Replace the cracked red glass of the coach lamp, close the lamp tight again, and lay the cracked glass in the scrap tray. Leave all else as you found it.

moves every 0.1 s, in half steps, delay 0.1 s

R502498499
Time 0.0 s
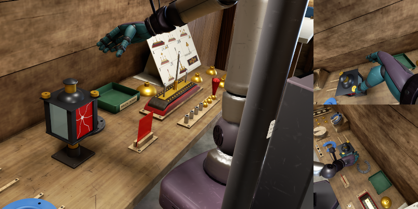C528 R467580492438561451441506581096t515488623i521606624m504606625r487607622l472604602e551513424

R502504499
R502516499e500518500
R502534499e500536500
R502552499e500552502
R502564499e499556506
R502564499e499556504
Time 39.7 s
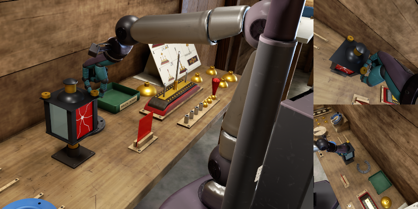C528 R460607471500600500419500559014t515526624i516565625m507545570r490541562l478540556e556534410

Rt501513498i500487498
Rt498510498i501488497
Rt498510498i502488497
Rt497510498i503488497
Rt497511498i504488497
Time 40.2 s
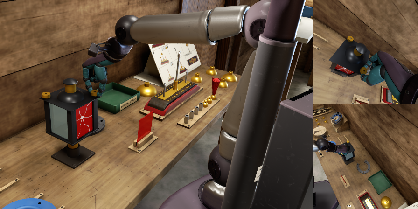C528 R459607471500600500419500559009t513530624i517563626m507545570r490541562l478540556e555534410

Rt496512498i505487497
Rt496512497i504487496
Rt497513498i503486496
Rt499513498i501486496
Rt500512498i500486496
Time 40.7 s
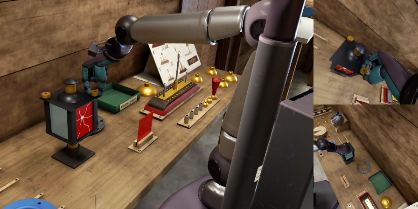C528 R459607471500600500419500559004t506534624i526561626m507545570r490541562l478540556e556534410

Rt496501500i502496499
Rt495498500i504499499
Rt495496500i503500499
Rt500494500i499503500
Rt507492500i493506500
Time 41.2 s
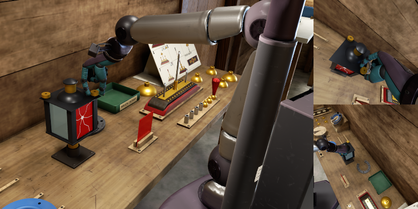C528 R460607471500600500419500559008t501530624i530561625m507545570r490541562l478540556e555534410

Rt513493500i487507500
Rt513495500i487504500
Rt509501499i492499499
Rt504507499i497492499
Rt502512498i501488498
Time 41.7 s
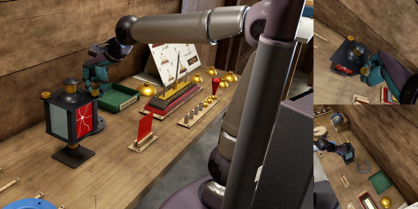C528 R460607471500600500419500559012t515528623i516565625m507545570r490541562l478540556e556534410

Rt499511498i502487497
Rt498510498
Ri502488497
Rt497510498i503488497
Rt496511498i504487497
Rt496512497i505487496
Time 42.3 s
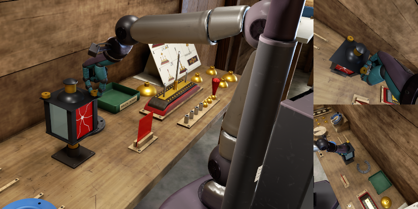C528 R459607471500600500419500559009t513530624i518563626m507545570r490541562l478540556e556534410

Rt497513498i504486496
Rt498513498i502486496
Ri500486496
Rt496502500i502495499
Rt495499500i503498499
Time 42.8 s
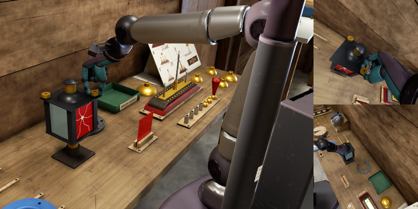C528 R459607471500600500419500559002t504535624i528560626m507545570r490541562l478540556e556534410

Rt495497500i503500500
Rt498496500i501502500
Rt504493500i495505500
Rt511492500i489507500
Rt514494500i487506500
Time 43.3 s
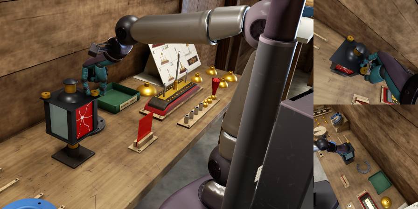C528 R460607471500600500419500559012t505528624i525564626m507545570r490541562l478540556e556534410

Rt511498499i490501499
Rt506505499i496495499
Rt502510498i499489498
Rt501512498i501487498
Rt498510498
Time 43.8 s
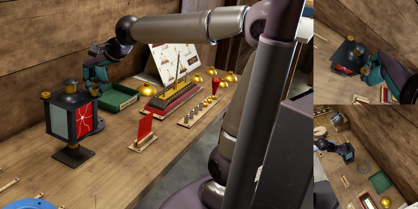C528 R459607471500600500419500559010t515529623i516564625m507545570r490541562l478540556e555534410

Ri503488497
Rt497510498
Rt497511498i504488496
Rt496512498i504487496
Rt496513498i504487496
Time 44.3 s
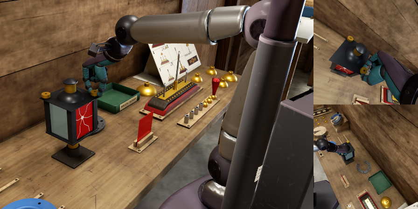C528 R459607471500600500419500559009t512530624i519563626m507545570r490541562l478540556e556534410

Rt497513498i502486496
Rt499513498i501486496
Ri499486496
Rt496500500i503497500
Rt495497500i504500500
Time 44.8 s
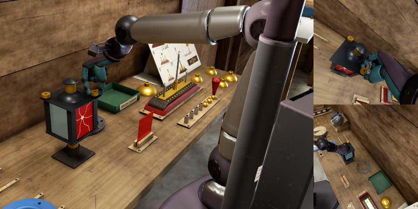C528 R459607471500600500419500559002t504535624i528559626m507545570r490541562l478540556e556534410

Rt496496500
Rt501494500i498504499
Rt508492500i491506499
Rt513493500i486507500
Rt513496500i488503500
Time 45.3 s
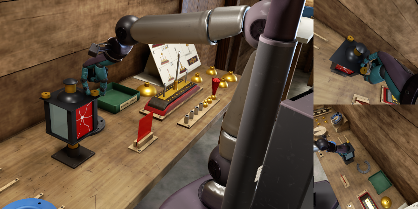C528 R460607471500600500419500559012t505528624i525564625m507545570r490541562l478540556e556534410

Rt508502499i494497499
Rt503508498i498491498
Rt501512498i500487498
Rt498510498i501488497
Rt498510498i502488497
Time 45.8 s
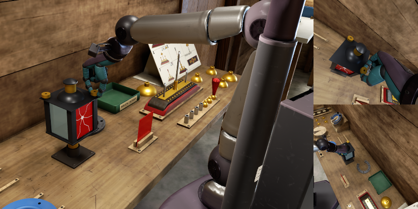C528 R459607471500600500419500559010t515529623i515563626m507545570r490541562l478540556e555534410

Rt498510498i504488497
Rt497511498
Rt497511498i505488497
Rt497512498i504487496
Rt497513498i503486496
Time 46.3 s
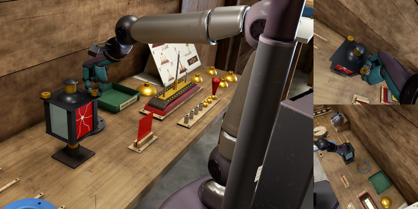C528 R459607471500600500419500559008t511531624i521563626m507545570r490541562l478540556e556534410

Rt498513498i501485496
hold
Rt496501500i502496499
Rt495498500i503499499
Rt495497500i504500499
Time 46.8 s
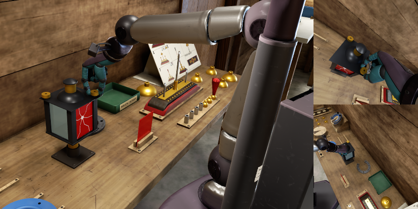C528 R459607471500600500419500559003t502534624i529560626m507545570r490541562l478540556e555534410

Rt499495500i500502500
Rt505493500i494505500
Rt512493500i488506500
Rt514494500i487505500
Rt510499499i491500499
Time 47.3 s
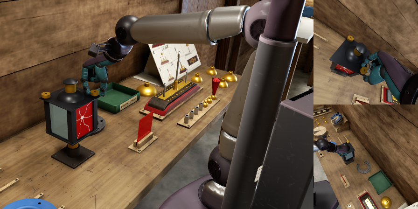C528 R460607471500600500419500559014t508526624i522565626m507545570r490541562l478540556e556534410

Rt505506499i497494499
Rt502512498i500488498
Rt501512498i501487498
Rt498510498i502488497
Ri503488497
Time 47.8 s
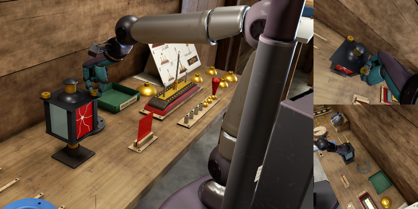C528 R459607471500600500419500559009t515529624i515563626m507545570r490541562l478540556e556534410

Rt497510498i504488497
Rt496511497i504488496
Rt496512498i504487496
Rt497512498i503486496
Rt498513498i502486496
